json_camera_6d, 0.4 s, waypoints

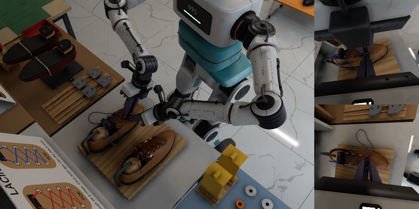R -120 26 1175, -33 64 70, 67 -36 65, 18. L -97 57 1169, -64 17 75, 67 -36 65, 2. Base. Camera 1071, -4 -57 -82
{"right": {"position": [-0.120, 0.026, 1.175], "rotation": [-0.663, -0.683, 0.307, 0.672, -0.361, 0.647], "gripper": 0.018}, "left": {"position": [-0.097, 0.057, 1.169], "rotation": [-0.380, -0.917, -0.117, 0.670, -0.361, 0.649], "gripper": 0.002}, "base": [0.000, 0.000, 0.000]}

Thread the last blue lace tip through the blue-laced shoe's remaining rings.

{"right": {"position": [-0.120, 0.021, 1.173], "rotation": [-0.685, -0.638, 0.352, 0.669, -0.359, 0.651], "gripper": 0.019}, "left": {"position": [-0.095, 0.059, 1.168], "rotation": [-0.388, -0.916, -0.103, 0.674, -0.358, 0.646], "gripper": 0.000}, "base": [0.000, 0.000, 0.000]}
